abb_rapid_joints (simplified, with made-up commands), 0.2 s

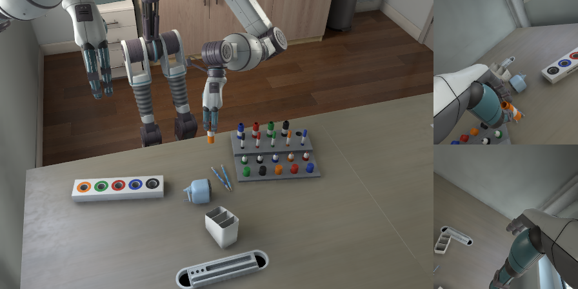R joints 100 55 -58 100 -115 96 -134, 731 -338 1368, 0 0 -100, 99 -17 0, 119, tips 21 -14 152, 30 130 154, 6 130 155. L joints 40 31 -46 125 22 -82 36, 567 12 945, 6 -4 -100, -92 38 -7, 15, tips 21 -37 153, 34 -72 155, 8 -74 154. Torso joints 543. Camera 1579 -429 1932, -64 30 -70, 41 91 1
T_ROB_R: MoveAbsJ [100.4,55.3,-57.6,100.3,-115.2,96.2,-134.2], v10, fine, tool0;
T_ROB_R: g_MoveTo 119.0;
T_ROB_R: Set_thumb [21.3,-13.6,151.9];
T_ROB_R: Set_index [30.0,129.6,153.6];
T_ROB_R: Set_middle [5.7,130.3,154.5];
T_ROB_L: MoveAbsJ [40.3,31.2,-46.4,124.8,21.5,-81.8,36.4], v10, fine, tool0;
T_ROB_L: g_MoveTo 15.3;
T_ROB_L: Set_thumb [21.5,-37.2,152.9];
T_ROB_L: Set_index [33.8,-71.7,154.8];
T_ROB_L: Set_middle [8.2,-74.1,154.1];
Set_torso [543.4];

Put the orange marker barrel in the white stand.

T_ROB_L: MoveAbsJ [41.8,24.7,-50.0,122.4,17.7,-84.1,36.9], v300, fine, tool0;
T_ROB_L: g_MoveTo 0.3;
T_ROB_L: Set_thumb [23.4,-50.2,149.3];
T_ROB_L: Set_index [32.3,-64.6,152.5];
T_ROB_L: Set_middle [8.2,-68.1,151.7];
